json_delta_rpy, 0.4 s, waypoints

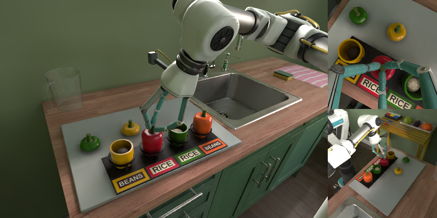R 438 98 117, 33 20 -92, 6 -98 -19, 9, tips 0 -11 199, 10 5 200, -10 5 199. Camera 54 297 444, 73 -43 -53, -48 -88 6

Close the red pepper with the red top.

{"arm": {"position": {"x": 1.1, "y": -0.6, "z": -1.7}, "rotation": {"roll": 0.1, "pitch": 0.0, "yaw": 0.2}, "grip": 0.10, "thumb": {"thumb_x": 0.0, "thumb_y": -3.9, "thumb_z": 0.2}, "index": {"index_x": 3.8, "index_y": 2.3, "index_z": -0.1}, "middle": {"middle_x": -3.3, "middle_y": 1.9, "middle_z": -0.1}}}
